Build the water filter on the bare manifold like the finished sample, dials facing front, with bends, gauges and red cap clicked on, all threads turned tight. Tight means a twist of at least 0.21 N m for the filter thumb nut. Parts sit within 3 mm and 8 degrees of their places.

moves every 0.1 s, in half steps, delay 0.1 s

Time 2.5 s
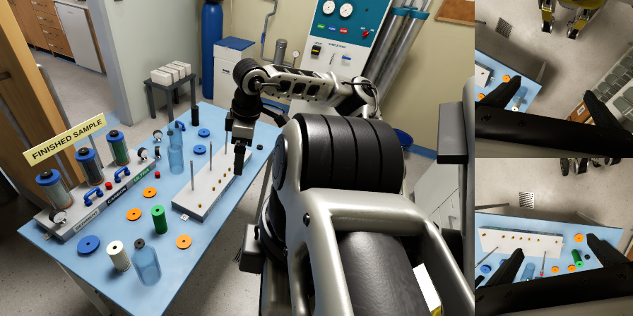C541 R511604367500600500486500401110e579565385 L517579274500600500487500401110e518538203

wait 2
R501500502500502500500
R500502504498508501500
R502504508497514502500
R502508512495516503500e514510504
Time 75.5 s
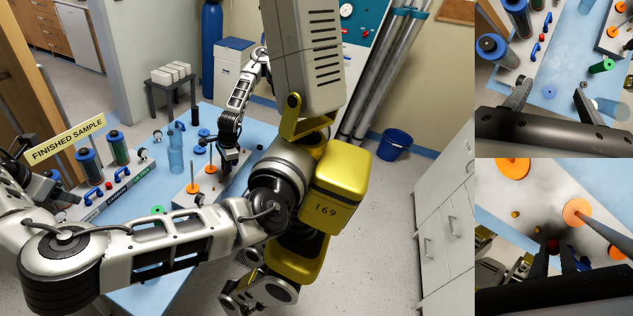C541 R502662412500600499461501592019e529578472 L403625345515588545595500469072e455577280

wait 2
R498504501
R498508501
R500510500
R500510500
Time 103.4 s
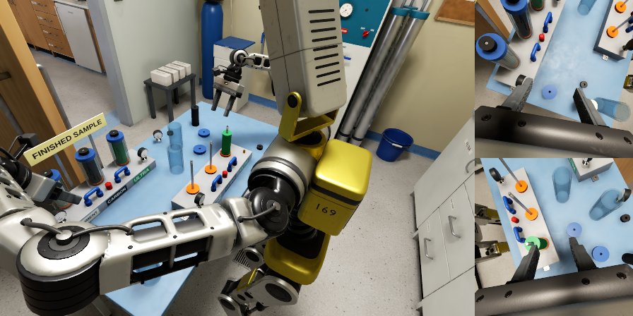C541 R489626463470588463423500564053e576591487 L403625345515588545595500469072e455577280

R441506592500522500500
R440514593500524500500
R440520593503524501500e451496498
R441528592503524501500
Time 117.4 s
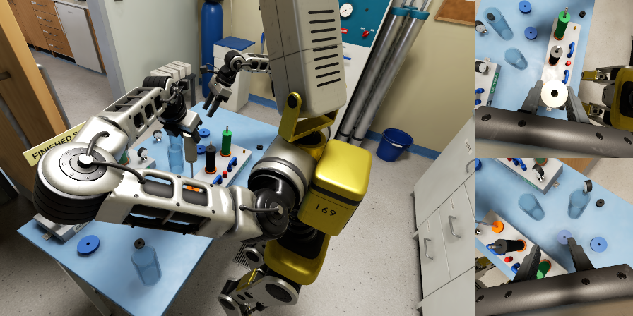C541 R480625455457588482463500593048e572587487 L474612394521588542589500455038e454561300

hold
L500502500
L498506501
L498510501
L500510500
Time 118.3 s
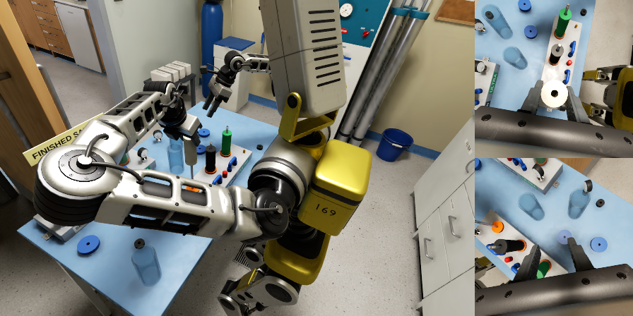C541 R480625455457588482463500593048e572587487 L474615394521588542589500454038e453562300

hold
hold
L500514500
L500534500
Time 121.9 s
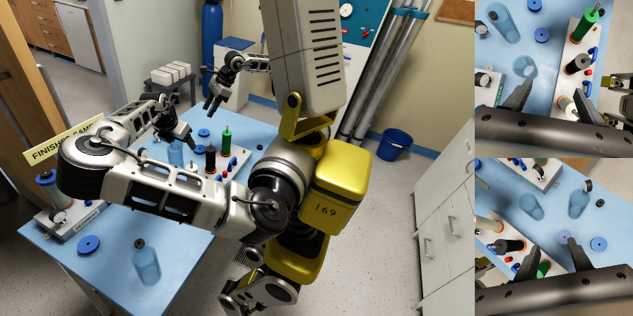C541 R480625455457588482463500593048e572587487 L462631414522588541589500454072e448571320

L450554574
L456556565
L471550543
L487538521501500502500
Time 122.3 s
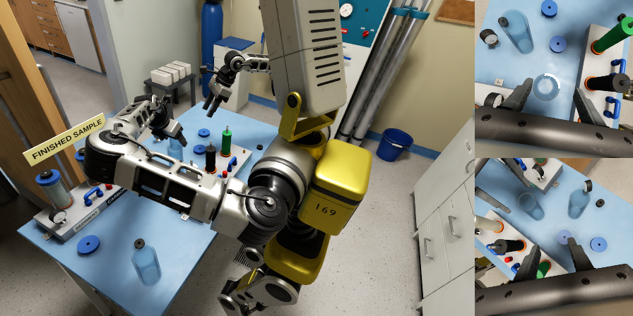C541 R480625455457588482463500593048e572587487 L454643428522588541589499454072e448580334

L494520506
hold
hold
hold
L500512500
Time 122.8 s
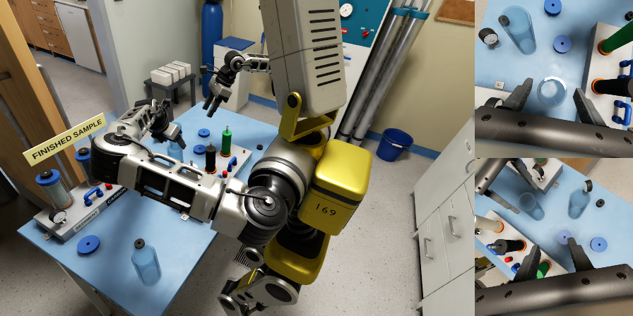C541 R480625455457588482463500593048e572587487 L453645429521588542589500454072e448582335

L499526498
L499538498
L500542500500500500495
L500536500
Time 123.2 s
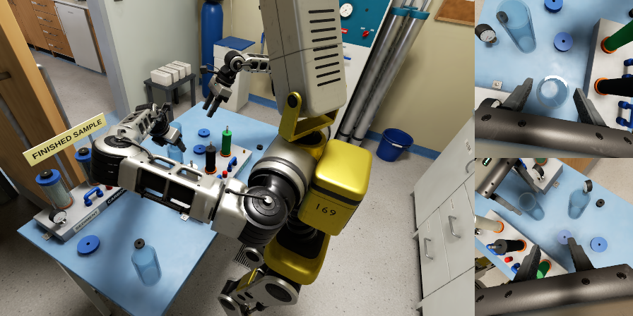C541 R480625455457588482463500593048e572587487 L453651428521588542589500454072e447586336

L500524500
L500512500
hold
hold
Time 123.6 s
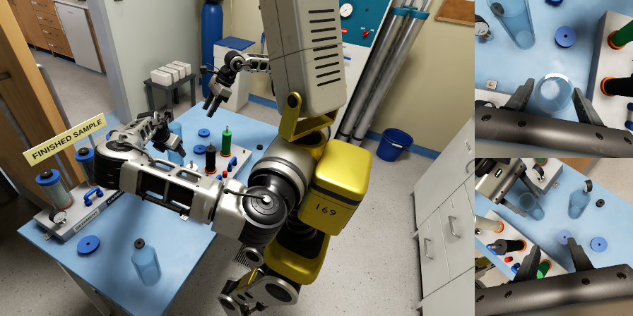C541 R480625455457588482463500593048e572587487 L453656428521588542589500454067e447588336

hold
hold
hold
L500500500500500500484
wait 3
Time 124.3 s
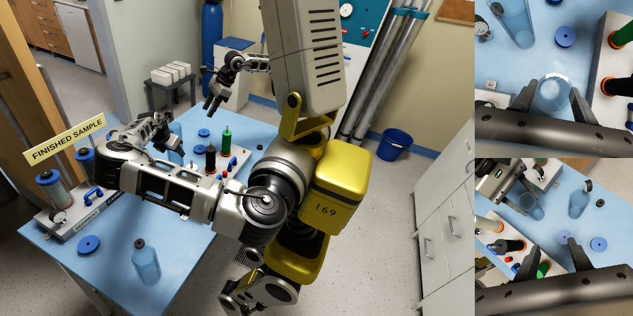C541 R480625455457588482463500593048e572587487 L453656429521588542589500454056e447587336

L500490500
L500474500500500500494
L504450500
L510424497
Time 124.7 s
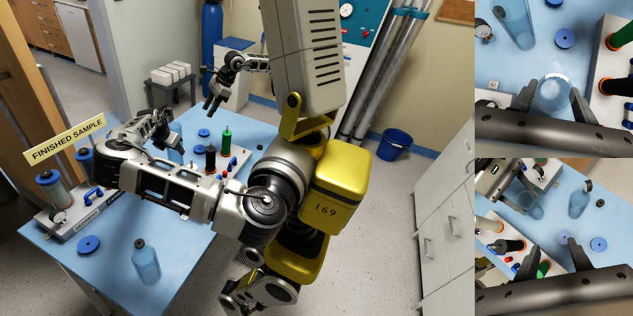C541 R480625455457588482463500593048e572587487 L453650429521588542589500454056e447585336

L520406496e509440488
L533400493
L544404492
L550408491
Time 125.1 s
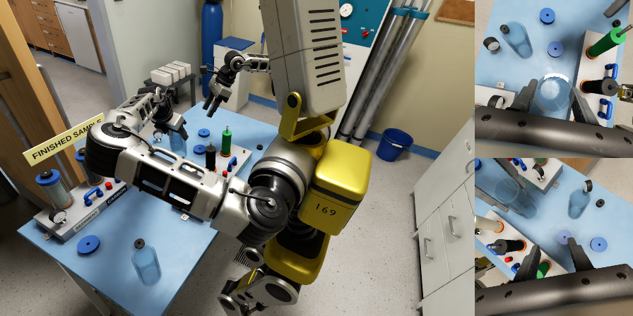C541 R480625455457588482463500593048e572587487 L460629427521588542589500454056e450572332

L555412488
L561416487
L568422487
L575430486
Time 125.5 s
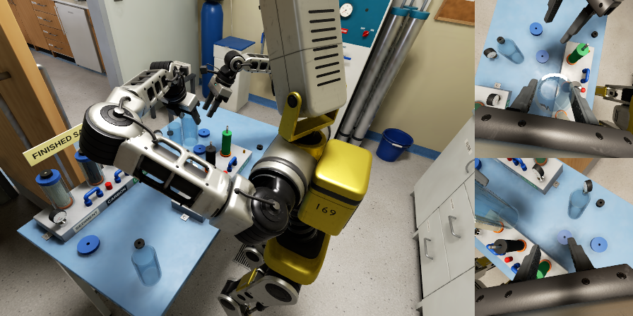C541 R480625455457588482463500593048e572587487 L473611424521588542589500454056e454561329

L573448487e524456494
L564476487e520466496
L545508491
L525542495
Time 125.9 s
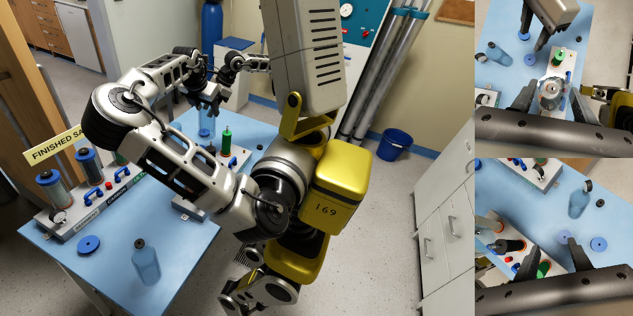C541 R480625455457588482463500593048e572587487 L487605421521588542589500454056e458554328

L511566499
L502578499
L500580500
L500582500
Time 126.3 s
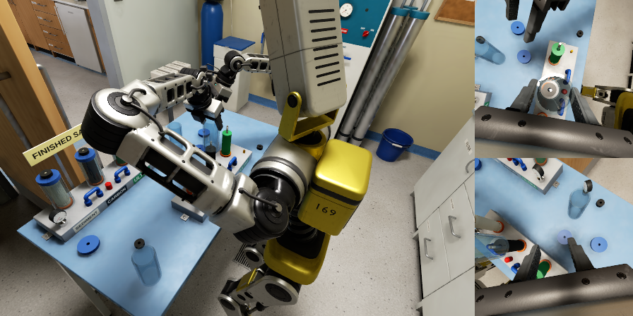C541 R480625455457588482463500593048e572587487 L488621421521588542589500454056e455559330

L500582500e493522520
L500580500e496520521
L499570498
L499552498
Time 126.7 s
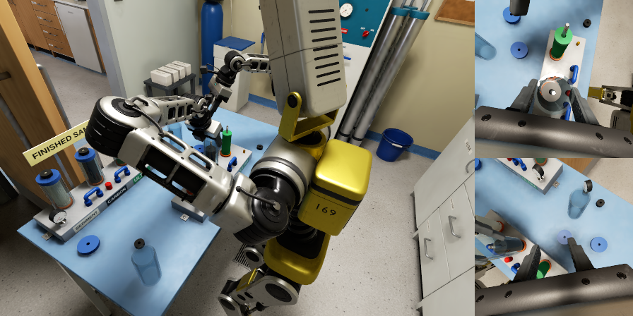C541 R480625455457588482463500593048e572587487 L488638421521588542589500454056e454564335

L500530500
L500512500
hold
hold
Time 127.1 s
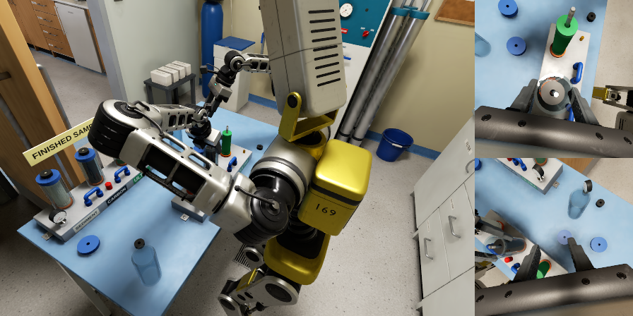C541 R480625455457588482463500593048e572587487 L488643421521588542589500454056e453565336

hold
L500504500
L500508500
L500510500
L500510500
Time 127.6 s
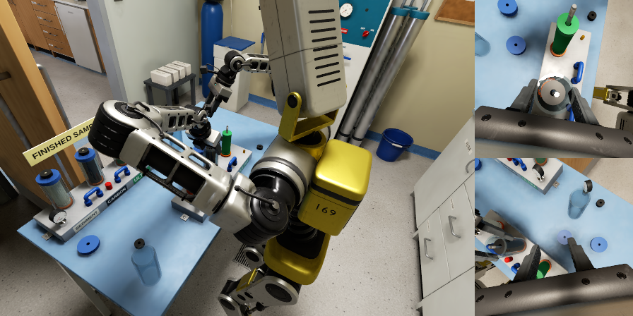C541 R480625455457588482463500593048e572587487 L488644421521588542589500454056e453566336

L500510500
L500510500
hold
hold
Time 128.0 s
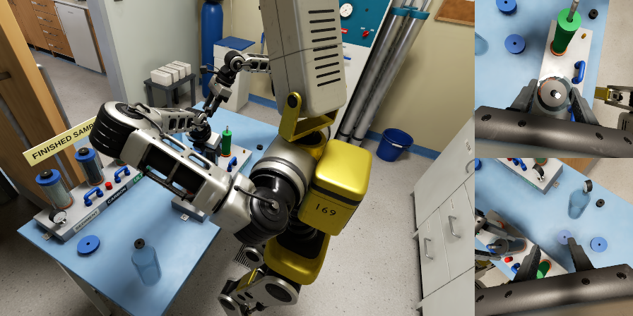C541 R480625455457588482463500593048e572587487 L488646421521588542589500454056e453566337

L500502500500500500510
hold
hold
hold
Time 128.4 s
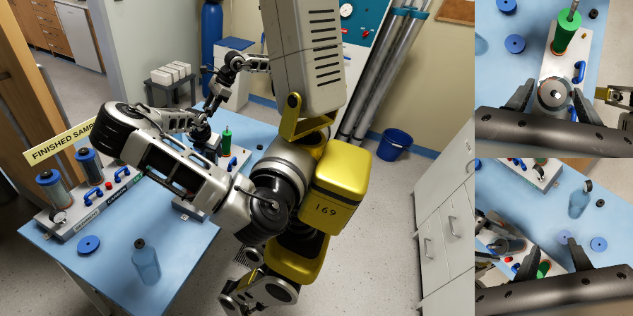C541 R480625455457588482463500593048e572587487 L488646421521588542589500454066e453566337

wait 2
L500482500
L499464498
L499448494
L495440482500500500505
